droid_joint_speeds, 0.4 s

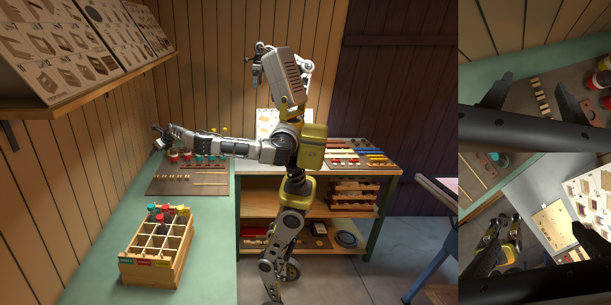R joints 7 138 21 89 -39 111 -164, 300 -357 509, 0 0 -100, 0 -100 0, 110. L joints 96 21 -104 60 -105 47 39, 713 134 219, 67 -10 -73, -16 -99 0, 66. Torso joints 472. Base. Camera -84 1129 826, 32 -83 -45, -93 -36 0

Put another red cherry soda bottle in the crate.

[0.00, 0.00, 0.00, 0.00, 0.00, 0.00, 0.00, 0.00, 0.00, 0.00, 0.00, 0.00, 0.00, 0.00, 0.00, 0.40, 0.000, 0.000, 0.000, -0.567]
